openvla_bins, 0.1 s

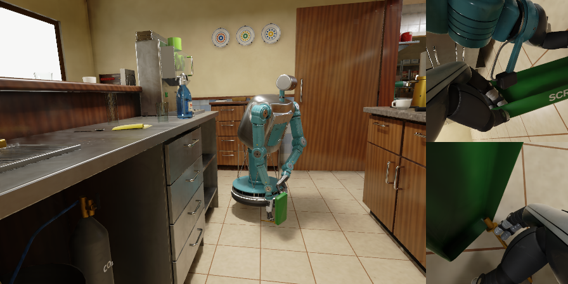R 483 559 1921, 58 69 43, -56 72 -41, 75, tips 15 2 125, 21 92 125, 4 92 125. L 524 382 1804, 27 82 -50, 96 -16 24, 0, tips 14 -39 124, 21 -53 125, 3 -52 124. Base. Camera 1026, -4 -98 -18

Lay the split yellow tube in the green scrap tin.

128 128 129 128 126 128 203 128 128 128 128 128 128 128 128 128 128 127 128 128 128 128 0 128 128 128 128 128 128 128 128 128 128 128 128
